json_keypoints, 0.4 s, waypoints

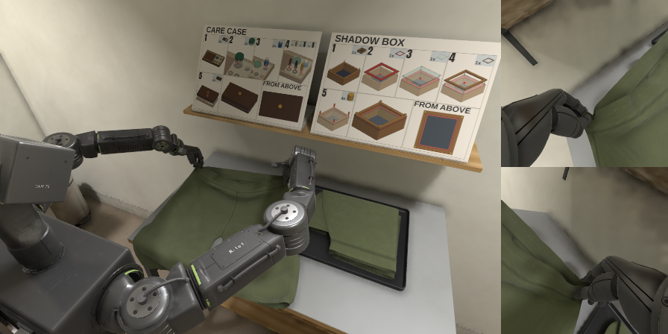R 703 -260 112, -6 16 -99, 94 34 0, 0, tips 14 35 105, 19 45 106, 3 40 106, -10 38 102, -24 40 92. L 658 89 111, -3 -21 -98, -99 14 0, 0, tips 18 -47 98, 18 -55 106, 4 -46 104, -11 -44 102, -23 -46 92. Base. Camera -72 -486 782, 72 34 -60, 40 -92 -3
{"right": {"points": [709.4, -279.0, 229.8, 693.2, -263.3, 111.6, 712.0, -256.5, 111.6], "thumb": [14.3, 35.4, 105.5], "index": [19.0, 45.3, 106.5], "middle": [3.0, 39.9, 106.5], "ring": [-10.3, 38.0, 101.7], "little": [-23.5, 40.2, 92.1]}, "left": {"points": [661.3, 113.9, 228.5, 648.1, 90.3, 111.2, 667.9, 87.5, 111.2], "thumb": [18.3, -47.1, 98.4], "index": [18.0, -54.7, 106.4], "middle": [4.5, -46.4, 103.8], "ring": [-10.8, -44.1, 102.2], "little": [-23.4, -46.0, 91.9]}, "base": [0.0, 0.0, 0.000]}

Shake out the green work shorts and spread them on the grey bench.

{"right": {"points": [707.4, -279.6, 231.0, 691.4, -263.9, 112.6, 710.2, -257.0, 112.7], "thumb": [20.8, 82.8, 70.9], "index": [13.9, 15.0, 89.1], "middle": [4.9, 24.3, 95.8], "ring": [-10.2, 38.8, 102.6], "little": [-23.3, 41.0, 92.0]}, "left": {"points": [660.3, 113.1, 229.9, 647.0, 89.5, 112.6, 666.8, 86.8, 112.6], "thumb": [19.2, -72.0, 78.3], "index": [16.1, -25.1, 92.4], "middle": [4.0, -38.2, 99.4]}, "base": [-1.3, -0.2, 0.000]}
